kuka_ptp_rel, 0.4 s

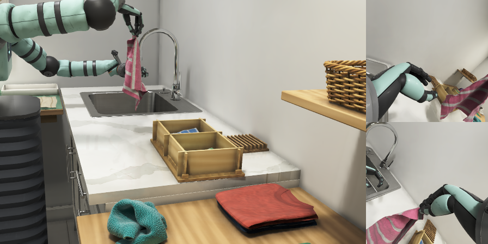R joints 92 40 -56 105 89 -108 104, 503 -9 360, 20 4 -98, 96 18 21, 0, tips 14 34 106, 19 44 106, 4 40 106. L joints 34 39 -19 71 145 -60 22, 555 174 185, -18 -98 -7, -98 18 1, 24, tips 13 -21 105, 18 -57 105, 3 -58 105. Torso joints 360. Base. Camera 167 -1450 443, 33 90 -27, 94 -34 3

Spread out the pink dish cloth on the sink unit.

R: PTP_REL {A1 -0.10, A2 0.29, A3 0.12, A4 0.16, A5 0.07, A6 0.06, A7 -0.17}
L: PTP_REL {A1 -0.01, A2 0.02, A3 -0.01, A4 0.05, A5 -0.01, A6 0.04, A7 0.01}
L: GRIP(24.2)
